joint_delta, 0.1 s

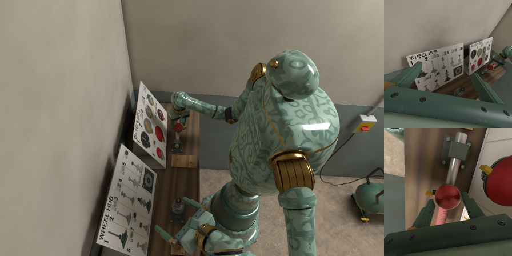R joints 11 7 7 97 58 -137 109, 391 -322 91, 1 0 -100, 90 43 0, 60. L joints -17 56 39 131 -105 73 -40, 385 333 434, 68 -58 -44, -65 -76 1, 110. Torso joints 509. Base. Camera 383 608 1177, -5 -64 -76, -100 -1 8

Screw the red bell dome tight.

R496569439497573522255500 L500500500500499500500500
